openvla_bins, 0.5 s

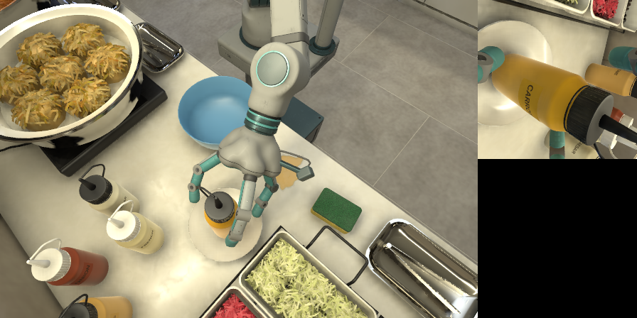R -18 108 550, -30 89 34, -78 -2 -63, 131, tips 0 -74 178, 63 36 179, -70 40 179. Camera 658, -5 -42 -90

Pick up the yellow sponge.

140 101 127 128 128 128 180 128 128 128 128 128 128 130 126 128
